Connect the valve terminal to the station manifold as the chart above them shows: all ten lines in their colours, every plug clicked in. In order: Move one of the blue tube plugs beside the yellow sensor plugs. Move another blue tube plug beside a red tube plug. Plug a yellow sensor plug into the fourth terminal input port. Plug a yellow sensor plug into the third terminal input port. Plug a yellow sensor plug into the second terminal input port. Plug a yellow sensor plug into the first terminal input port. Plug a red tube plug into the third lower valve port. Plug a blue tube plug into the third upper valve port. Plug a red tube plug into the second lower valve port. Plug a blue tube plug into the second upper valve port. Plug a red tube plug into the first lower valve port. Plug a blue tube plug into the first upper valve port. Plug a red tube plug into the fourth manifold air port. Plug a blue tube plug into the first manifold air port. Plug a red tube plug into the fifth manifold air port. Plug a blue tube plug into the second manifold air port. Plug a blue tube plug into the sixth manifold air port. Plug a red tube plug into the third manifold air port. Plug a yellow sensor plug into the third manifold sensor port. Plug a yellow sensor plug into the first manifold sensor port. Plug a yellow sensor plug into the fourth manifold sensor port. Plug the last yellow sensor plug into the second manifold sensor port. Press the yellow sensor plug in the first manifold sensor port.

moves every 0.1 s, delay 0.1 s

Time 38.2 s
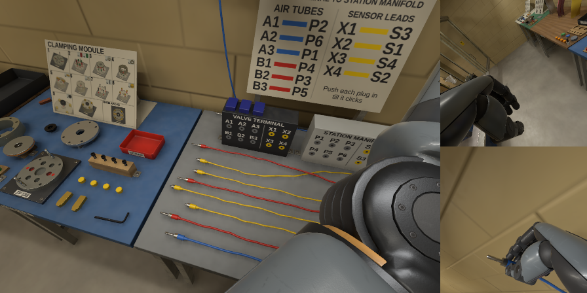C548 R493488411405517526527505596006t515535624i524556626m506559625r486543556e585521317 L362527196499600499599500485022t516472624i525434624m506434624r487460566e418543142 E465548

R502479489501500504500
R500481489501500503500
R499486491501500503500
R498490494
R499493496501500501500
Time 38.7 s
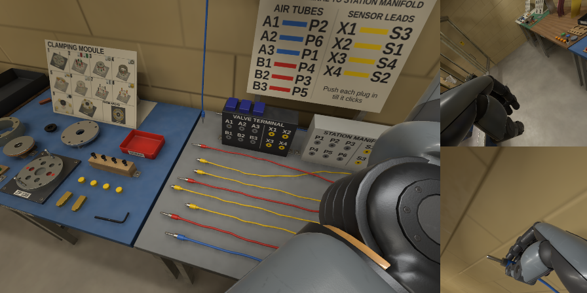C548 R493477405404510526527505596006t515535624i524556626m506559625r486543556e586520316 L362527196499600500599500485022t516472624i525434624m506434624r487460566e418543142 E465548

hold
hold
hold
R499500497
R498499494
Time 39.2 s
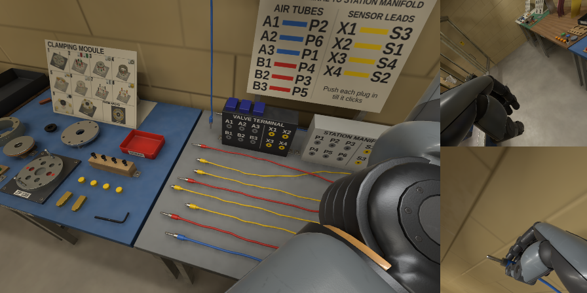C548 R493476404404509526527505596006t515535624i524556626m506559625r486543556e586520315 L362527196499600499599500485022t516472624i525434624m506434624r487460566e418543142 E465548

R497499491500499500500
R497499488
R497500485
R496499481500499500500
R494499478500498500500
